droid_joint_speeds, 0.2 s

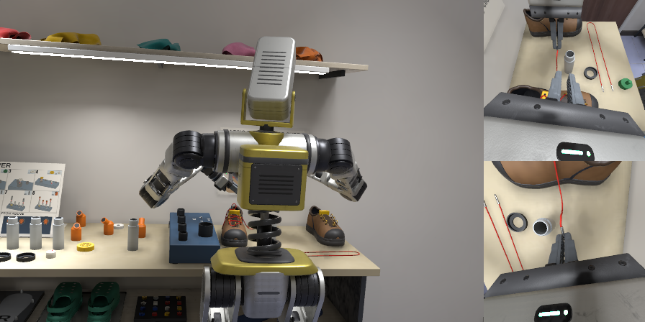R joints 55 34 -50 84 70 -91 -59, 514 -162 128, 5 27 -96, 99 12 8, 4. L joints 49 22 -44 87 86 -73 -60, 489 -13 192, 1 -80 -60, -98 13 -18, 12. Torso joints 455. Base. Camera -1253 268 554, 98 -15 -13, -15 -99 6

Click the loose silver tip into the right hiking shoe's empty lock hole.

[-0.31, 0.11, 0.30, 0.65, 0.16, 0.29, 0.58, 1.00, -0.01, -0.03, -0.02, -0.02, -0.02, 0.02, 0.00, 0.89, 0.000, 0.000, 0.000, 0.00]
